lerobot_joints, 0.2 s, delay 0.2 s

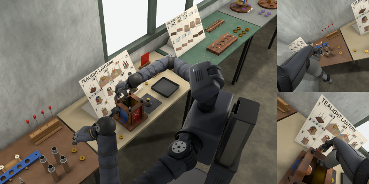R joints 82 32 -77 110 49 -101 87, 551 -110 168, -1 0 -100, 95 -30 -1, 34, tips 15 22 124, 24 71 125, 6 71 125, -10 41 66, -22 39 59. L joints 67 64 -18 119 76 -113 38, 443 343 347, 0 0 -100, -100 0 0, 96, tips 15 12 123, 21 -106 124, 4 -106 125, -13 -107 122, -28 -104 102. Torso joints 606. Base. Camera -26 826 1287, 32 -64 -70, -90 -45 0
{"right_j1.pos": 82.1, "right_j2.pos": 32.4, "right_j3.pos": -77.5, "right_j4.pos": 110.0, "right_j5.pos": 49.2, "right_j6.pos": -100.6, "right_j7.pos": 87.2, "right_grip.pos": 35, "right_thumb_x.pos": 15.4, "right_thumb_y.pos": 22.2, "right_thumb_z.pos": 124.1, "right_index_x.pos": 24.0, "right_index_y.pos": 70.7, "right_index_z.pos": 125.1, "right_middle_x.pos": 6.2, "right_middle_y.pos": 71.4, "right_middle_z.pos": 124.8, "right_ring_x.pos": -9.7, "right_ring_y.pos": 40.5, "right_ring_z.pos": 65.7, "right_little_x.pos": -21.6, "right_little_y.pos": 39.0, "right_little_z.pos": 59.3, "left_j1.pos": 67.0, "left_j2.pos": 63.6, "left_j3.pos": -18.1, "left_j4.pos": 119.4, "left_j5.pos": 76.1, "left_j6.pos": -113.2, "left_j7.pos": 37.6, "left_grip.pos": 100, "left_thumb_x.pos": 15.0, "left_thumb_y.pos": 12.0, "left_thumb_z.pos": 123.1, "left_index_x.pos": 21.1, "left_index_y.pos": -105.7, "left_index_z.pos": 124.2, "left_middle_x.pos": 4.0, "left_middle_y.pos": -106.2, "left_middle_z.pos": 125.3, "left_ring_x.pos": -12.6, "left_ring_y.pos": -106.9, "left_ring_z.pos": 121.5, "left_little_x.pos": -28.2, "left_little_y.pos": -104.4, "left_little_z.pos": 102.2, "t1.pos": 606.3, "forward.pos": 0.0, "left.pos": 0.0, "turn_left.pos": 0.0}

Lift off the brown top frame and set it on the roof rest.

{"right_j1.pos": 80.4, "right_j2.pos": 32.6, "right_j3.pos": -78.4, "right_j4.pos": 110.1, "right_j5.pos": 47.3, "right_j6.pos": -99.3, "right_j7.pos": 87.7, "right_grip.pos": 23, "right_thumb_x.pos": 15.4, "right_thumb_y.pos": 27.8, "right_thumb_z.pos": 124.2, "right_index_x.pos": 24.0, "right_index_y.pos": 63.6, "right_index_z.pos": 125.1, "right_middle_x.pos": 6.1, "right_middle_y.pos": 64.4, "right_middle_z.pos": 124.8, "right_ring_x.pos": -9.7, "right_ring_y.pos": 40.2, "right_ring_z.pos": 65.2, "right_little_x.pos": -21.6, "right_little_y.pos": 38.9, "right_little_z.pos": 59.4, "left_j1.pos": 67.0, "left_j2.pos": 63.6, "left_j3.pos": -18.1, "left_j4.pos": 119.4, "left_j5.pos": 76.1, "left_j6.pos": -113.2, "left_j7.pos": 37.6, "left_grip.pos": 100, "left_thumb_x.pos": 15.0, "left_thumb_y.pos": 12.0, "left_thumb_z.pos": 123.1, "left_index_x.pos": 21.1, "left_index_y.pos": -105.7, "left_index_z.pos": 124.2, "left_middle_x.pos": 4.0, "left_middle_y.pos": -106.2, "left_middle_z.pos": 125.3, "left_ring_x.pos": -12.6, "left_ring_y.pos": -106.9, "left_ring_z.pos": 121.5, "left_little_x.pos": -28.2, "left_little_y.pos": -104.4, "left_little_z.pos": 102.2, "t1.pos": 606.4, "forward.pos": 0.1, "left.pos": 0.2, "turn_left.pos": 0.0}
